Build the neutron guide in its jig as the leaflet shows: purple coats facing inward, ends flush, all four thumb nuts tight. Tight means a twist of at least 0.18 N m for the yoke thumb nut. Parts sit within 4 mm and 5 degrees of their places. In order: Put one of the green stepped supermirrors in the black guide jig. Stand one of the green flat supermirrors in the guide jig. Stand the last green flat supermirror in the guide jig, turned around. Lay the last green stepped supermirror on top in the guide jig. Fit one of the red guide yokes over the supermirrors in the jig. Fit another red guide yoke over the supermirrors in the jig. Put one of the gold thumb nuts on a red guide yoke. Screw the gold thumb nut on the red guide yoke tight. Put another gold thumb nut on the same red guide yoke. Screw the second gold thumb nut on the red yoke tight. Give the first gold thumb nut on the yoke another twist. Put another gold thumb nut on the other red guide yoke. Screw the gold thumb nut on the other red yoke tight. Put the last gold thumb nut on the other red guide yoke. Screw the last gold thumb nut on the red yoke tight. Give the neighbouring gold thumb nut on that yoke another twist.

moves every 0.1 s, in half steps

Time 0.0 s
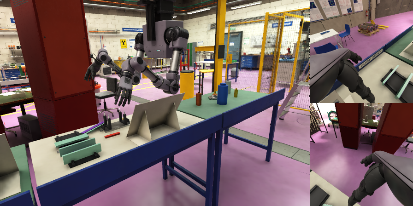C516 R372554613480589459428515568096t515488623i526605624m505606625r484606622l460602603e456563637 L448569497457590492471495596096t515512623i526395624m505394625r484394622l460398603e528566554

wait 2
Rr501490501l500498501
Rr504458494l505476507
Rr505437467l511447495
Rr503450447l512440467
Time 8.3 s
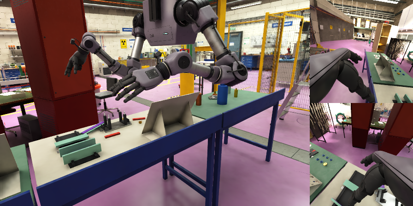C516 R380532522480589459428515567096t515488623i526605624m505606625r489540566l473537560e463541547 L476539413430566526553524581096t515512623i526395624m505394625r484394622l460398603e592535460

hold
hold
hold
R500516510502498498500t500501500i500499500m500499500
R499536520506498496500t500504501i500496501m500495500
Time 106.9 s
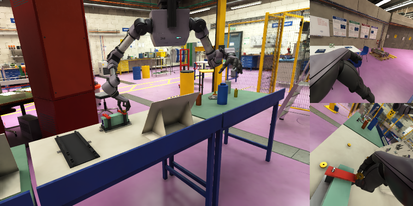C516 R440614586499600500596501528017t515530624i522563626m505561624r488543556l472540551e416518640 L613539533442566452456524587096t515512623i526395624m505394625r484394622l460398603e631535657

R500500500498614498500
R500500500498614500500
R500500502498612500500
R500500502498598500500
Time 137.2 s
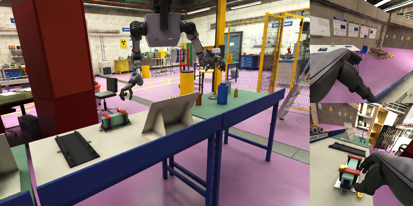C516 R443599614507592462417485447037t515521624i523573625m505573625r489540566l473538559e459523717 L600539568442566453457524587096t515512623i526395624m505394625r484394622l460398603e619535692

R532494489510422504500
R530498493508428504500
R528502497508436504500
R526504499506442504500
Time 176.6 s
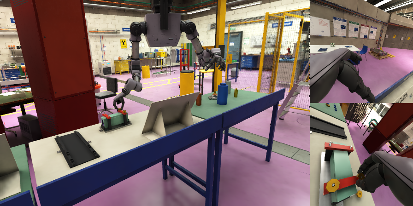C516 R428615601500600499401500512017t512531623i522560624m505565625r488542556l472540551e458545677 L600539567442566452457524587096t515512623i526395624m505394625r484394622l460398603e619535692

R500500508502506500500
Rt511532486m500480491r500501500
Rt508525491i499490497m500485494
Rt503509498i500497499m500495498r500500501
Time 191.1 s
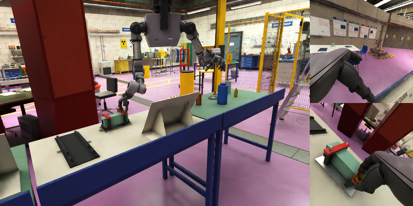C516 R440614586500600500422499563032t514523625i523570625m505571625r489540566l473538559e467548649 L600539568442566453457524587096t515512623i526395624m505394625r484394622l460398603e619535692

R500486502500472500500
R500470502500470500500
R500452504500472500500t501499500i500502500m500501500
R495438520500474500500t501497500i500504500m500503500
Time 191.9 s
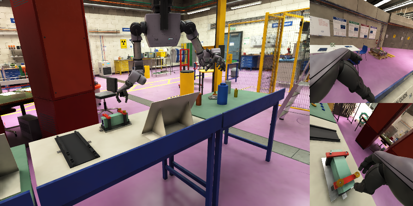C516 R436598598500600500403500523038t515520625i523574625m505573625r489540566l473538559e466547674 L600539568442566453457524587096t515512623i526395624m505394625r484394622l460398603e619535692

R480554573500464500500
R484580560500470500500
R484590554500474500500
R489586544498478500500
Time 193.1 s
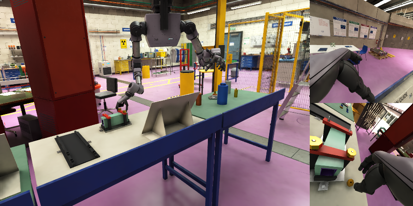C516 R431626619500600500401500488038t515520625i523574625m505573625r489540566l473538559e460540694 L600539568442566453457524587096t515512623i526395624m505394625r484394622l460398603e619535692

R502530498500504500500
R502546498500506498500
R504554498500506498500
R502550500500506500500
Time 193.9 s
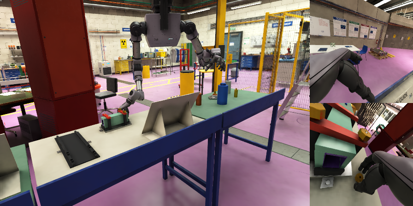C516 R432642618500600500400500493038t515520625i523574625m505573625r489540566l473538559e462544685 L600539568442566453457524587096t515512623i526395624m505394625r484394622l460398603e619535692

R500506500
hold
R500500500t500505500i500497500m500497500
Rt500507500i500495500m500495500
Rm500495500
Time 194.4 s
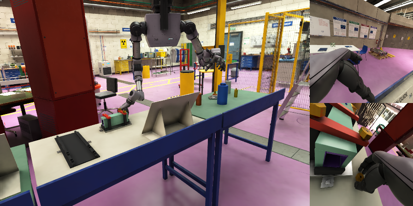C516 R432642618500600500400500493029t515526625i523570625m505570625r489540566l473538559e462544684 L600539568442566453457524587096t515512623i526395624m505394625r484394622l460398603e619535692

Rt500505500i500495500m500495500
Rt500505500i500495500m500495500
Rt500505500i500495500m500495500
Rt500500499i500495500m500498500
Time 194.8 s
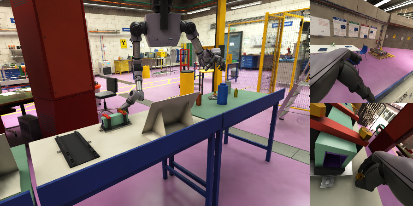C516 R432642618500600500400500493021t515529625i522565626m505565626r489540566l473538559e462544684 L600539568442566453457524587096t515512623i526395624m505394625r484394622l460398603e619535692

Rt501508498i500497499m500497499
Rt502522493i499491497m500491496r500500498l500500498
Rt504533487i499486495m500485493r500500497
Rt503526490i499488496m500488494r500500497l500500497
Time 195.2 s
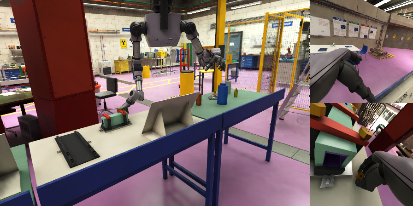C516 R432642618500600500400500493018t515532624i522564625m505564625r489540564l473538558e462544684 L600539568442566453457524587096t515512623i526395624m505394625r484394622l460398603e619535692

Ri499487496m500487495r500500497
Rr500500497l500500498
Rm500487494r500500497l500500498
hold
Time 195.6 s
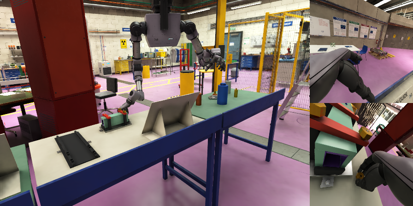C516 R432642618500600500400500493018t515532624i522564625m505565625r489540560l473538555e462544684 L600539568442566453457524587096t515512623i526395624m505394625r484394622l460398603e619535692

R500490500i499486495m500486494r500501497l500501498
R500472500
R500444500t503526490r500501498l500501498
R500418500t503527489i499486495m500486494r500501498l500501498
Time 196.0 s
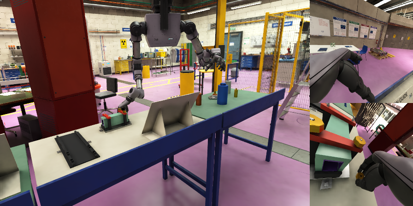C516 R432634618500600500400500493018t515532624i522564625m505564625r488541557l473539553e461543688 L600539568442566453457524587096t515512623i526395624m505394625r484394622l460398603e619535692

R498400500500498500500t503529488i499485495m500485494
R496392498500492500500t504532486i499483494m500483493r500501499l500501499
R494408492500480500500t504534484i499482493m500482491r500501499l500501499
R488442486500462500500
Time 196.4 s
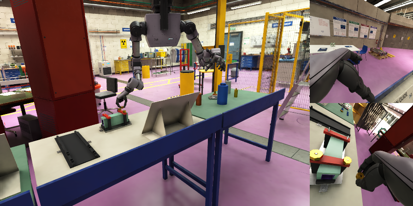C516 R431614617500600500401500483017t514532624i522564625m505564625r488542556l472540551e459538697 L600539568442566453457524587096t515512623i526395624m505394625r484394622l460398603e619535692

R485470481500446500500
R481478479500436500500m500482492
R481480477500432500500
R479480475498428500500
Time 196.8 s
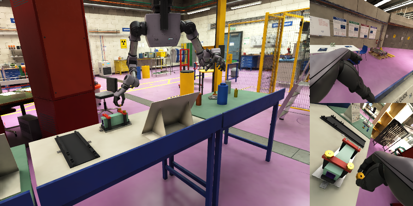C516 R427610613500600501419500442017t514532624i522564625m505564625r488543555l472541551e448533703 L600539568442566453457524587096t515512623i526395624m505394625r484394622l460398603e619535692

R479482475498426500500
R479482475498426500500
R479480473500428500500
R479482475500428498500
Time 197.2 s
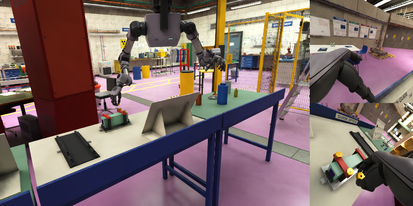C516 R423606608500600500458500409017t514532624i522564625m505564625r488543555l472541551e429524704 L600539568442566453457524587096t515512623i526395624m505394625r484394622l460398603e619535692

R479484475500428498500
R479484475498428498500
R479486475498428500500t506534484
R479488475500428500500
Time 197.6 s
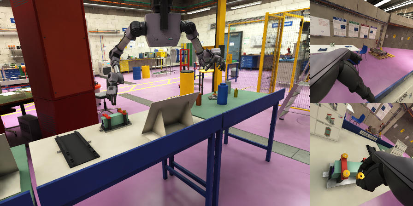C516 R419604603500600500509500400017t514532624i522564625m505564625r488543555l472541551e409513696 L600539568442566453457524587096t515512623i526395624m505394625r484394622l460398603e619535692

R479492475500432500500
R481492477500440500500
R483494481500444500500
R485496483502446500500
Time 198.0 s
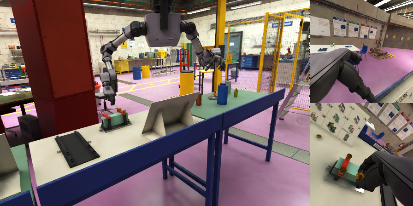C516 R415602598500600499549499413017t514532624i522564625m505564625r488543555l472541551e395502682 L600539568442566453457524587096t515512623i526395624m505394625r484394622l460398603e619535692

R485498481502448500500
R485498481502446500500
R485498479502440498500
R485498477502432498500
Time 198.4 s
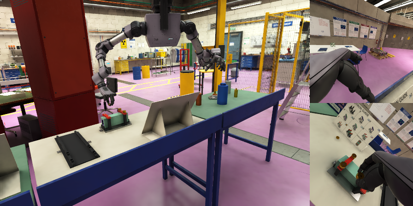C516 R411602594499600500579500439017t514532624i522564625m505564625r488543555l472541551e389497668 L600539568442566453457524587096t515512623i526395624m505394625r484394622l460398603e619535692

R483498473500428498500
R483502477502428498500
R481504477502426498500
R483506477502428500500
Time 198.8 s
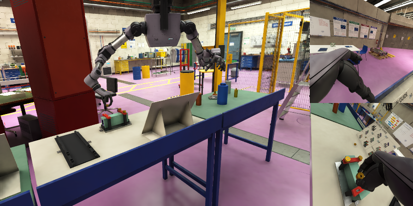C516 R407602589501600499599499486017t514532624i522564625m505564625r488543555l472541551e395510658 L600539568442566452456524587096t515512623i526395624m505394625r484394622l460398603e619535692

R481506475502428502500
R481506477502428502500
R483506477502432500500
R485506481504438502500
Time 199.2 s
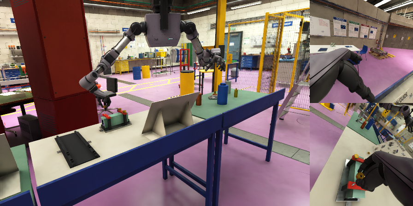C516 R403603584501600498594499534017t514532624i522564625m505564625r488543555l472541551e406522643 L600539568442566452456524587096t515512623i526395624m505394625r484394622l460398603e618535692

R489506484504448502500
R490504486502458502500
R494502492502470502500t506533485m500482491
R498502494502480502500
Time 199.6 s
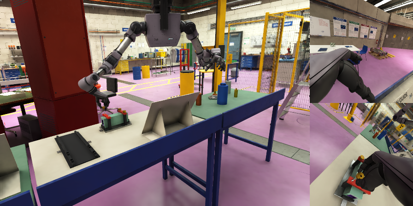C516 R401604582501600499581500558017t515532624i522564625m505564625r488543555l472541551e414526632 L600539568442566452457524587096t515512623i526395624m505394625r484394622l460398603e619535692

R500502498502490502500
hold
hold
hold
hold
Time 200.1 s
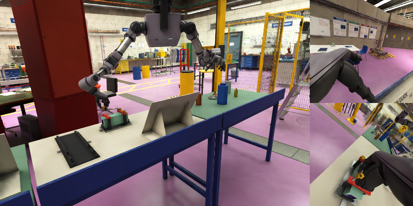C516 R401604582501600500580500560017t516532624i522564625m505564625r488543555l472541551e416526630 L600539568442566453457524587096t515512623i526395624m505394625r484394622l460398603e619535692

R500514504
R500528504
R502530504
R500524500
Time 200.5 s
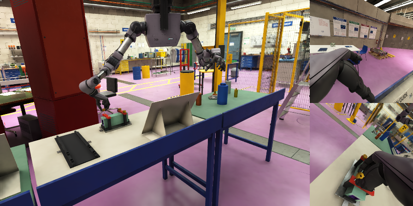C516 R402609582501600500580499560017t516532624i522564625m505564625r488543555l472541551e418527628 L600539568442566453457524587096t515512623i526395624m505394625r484394622l460398603e619535692

R500518500
R500514500
R500508500
hold
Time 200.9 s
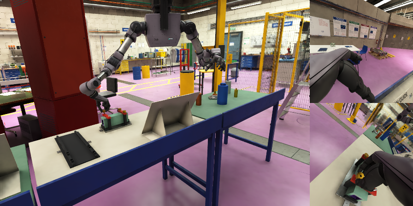C516 R402611582501600500580500560017t516532624i522564625m505564625r488543555l472541551e420527625 L600539568442566453457524587096t515512623i526395624m505394625r484394622l460398603e619535692

hold
hold
R500506500
R500512500
R500514500t503534484m500483492
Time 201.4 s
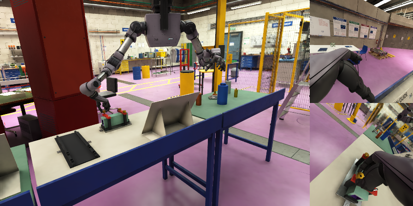C516 R402613582501600500580500560017t516532624i522564625m505564625r488543555l472541551e421528624 L600539568442566453457524587096t515512623i526395624m505394625r484394622l460398603e619535692

R498512500
hold
hold
hold
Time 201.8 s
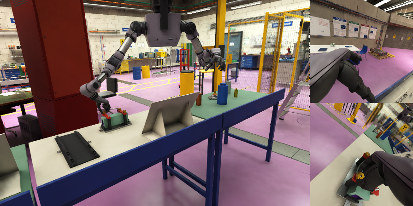C516 R402614582501600500580499560017t514532624i522564625m505564625r488543555l472541551e422527622 L600539568442566453457524587096t515512623i526395624m505394625r484394622l460398603e619535692

hold
R498500502500522502500
R498500502500548502500
R498502502500576500500
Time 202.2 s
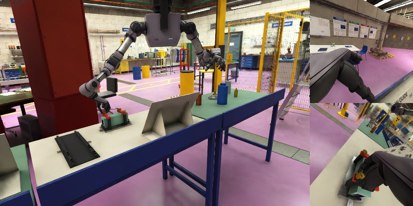C516 R402614582500600500591500542017t513532624i522564625m505564625r488543555l472541551e420527626 L601539568442566453457524587096t515512623i526395624m505394625r484394622l460398603e619535692

R500502502500598500500t507533485
R500500502498608500500
R500500502498612500500
R500500504498608498500
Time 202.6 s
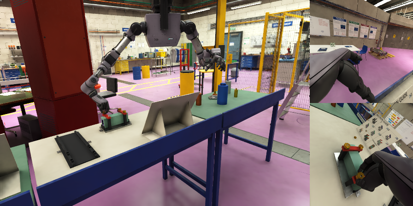C516 R402614583499600501595501468017t515532624i522564625m505564625r488543555l472541551e407523646 L601539568442566453457524587096t515512623i526395624m505394625r484394622l460398603e619535692

R500502502498610498500
R500502502500600500500
R500502504500592500500
R500502502498584500500
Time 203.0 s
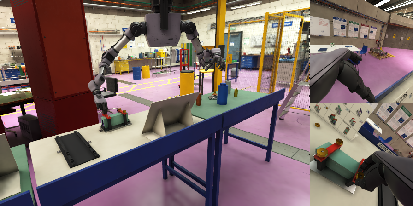C516 R402614583500600501554501416017t515532624i522564625m505564625r488543555l472541551e401517663 L601539568442566453457524587096t515512623i526395624m505394625r484394622l460398603e619535692

R500502502498576500500
R502502502498572502500
R502502502500570502500
R502500500498570500500
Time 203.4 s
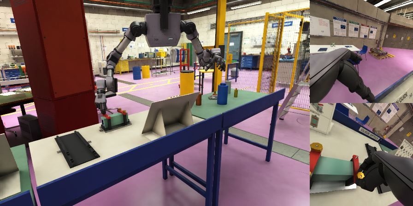C516 R402614583500600501507501400017t515532624i522564625m505564625r488543555l472541551e408522674 L600539568442566453457524587096t515512623i526395624m505394625r484394622l460398603e619535692

R502500500498572500500
R502502500500578502500
R502502500500590502500
R502502498500604502500
